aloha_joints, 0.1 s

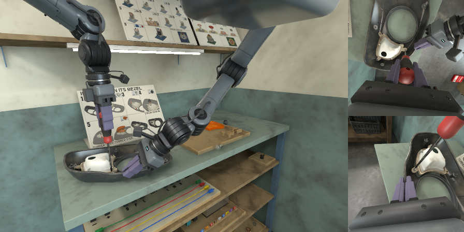R joints 39 5 -119 86 21 -42 -153, 279 197 896, 44 62 -65, 89 -23 39, 6. L joints 94 50 -123 126 -63 -13 -103, 331 234 1050, -2 -2 -100, -100 -9 2, 32. Torso joints 620. Base. Camera -224 364 1217, 79 -55 -26, -58 -82 -2
[1.644, 0.866, -2.148, 2.205, -1.100, -0.232, -1.792, 0.34, 0.687, 0.090, -2.071, 1.493, 0.367, -0.730, -2.676, 0.07, 0.620, 0.000, 0.000, 0.000]

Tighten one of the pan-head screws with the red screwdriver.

[1.605, 0.889, -2.100, 2.211, -1.123, -0.258, -1.351, 0.00, 0.687, 0.087, -2.075, 1.490, 0.373, -0.733, -2.681, 0.00, 0.620, 0.000, 0.000, 0.000]
